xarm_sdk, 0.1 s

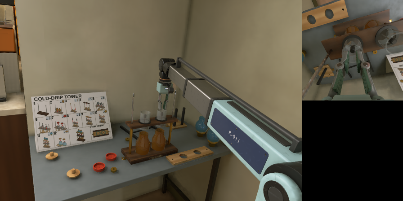R 828 -176 1036, -1 0 -100, 22 98 0, 16. Camera -78 466 1433, 81 -50 -32, -50 -86 9
arm.set_servo_cartesian([828.4, -176.4, 1035.7, -179.9, -0.3, 167.5])
arm.set_gripper_position(139)

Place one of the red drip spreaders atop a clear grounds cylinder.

arm.set_servo_cartesian([819.6, -160.9, 1047.7, -179.9, -0.3, 167.5])
arm.set_gripper_position(218)
